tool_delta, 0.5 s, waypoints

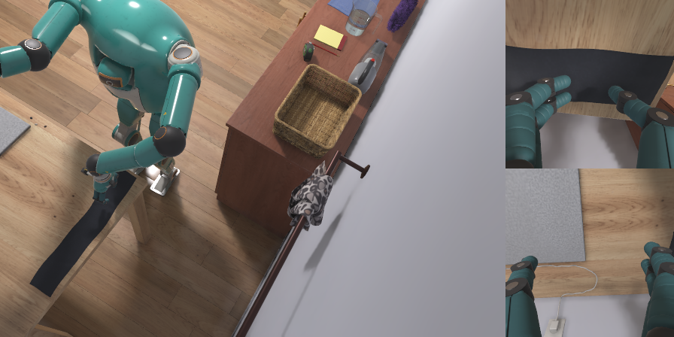R -729 1165 671, 0 100 0, 87 0 -49, 126, tips 0 -75 146, 12 74 147, -12 74 147. L -302 1470 586, 0 100 1, 41 -1 91, 46, tips 0 32 146, 12 -31 147, -12 -31 147. Camera 1518, 15 89 44, 99 -17 0

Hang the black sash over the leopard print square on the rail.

R500500499500500500500 L499500535500500500499t500500500i500500500m500500500
